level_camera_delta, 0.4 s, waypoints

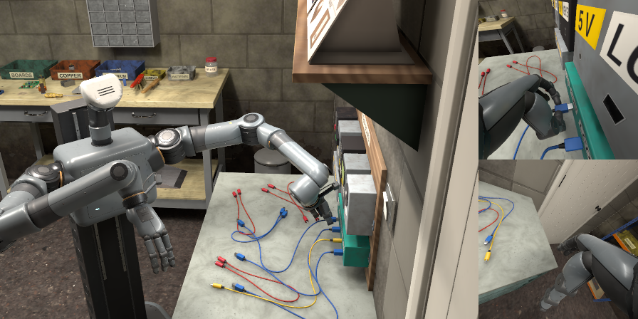R -238 800 1064, 0 100 0, 58 0 -82, 96, tips 17 -13 122, 29 106 123, 6 107 125, -18 107 121. L 273 922 1379, 49 87 -6, 8 -12 -99, 3, tips 18 -32 108, 25 -58 109, 6 -45 63, -14 -43 56. Base. Camera 1002, -1 45 89, 100 3 0

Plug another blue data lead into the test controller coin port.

R500500500 L502497500500500500497t501496498i500504498m500501502r500501502 B500500500
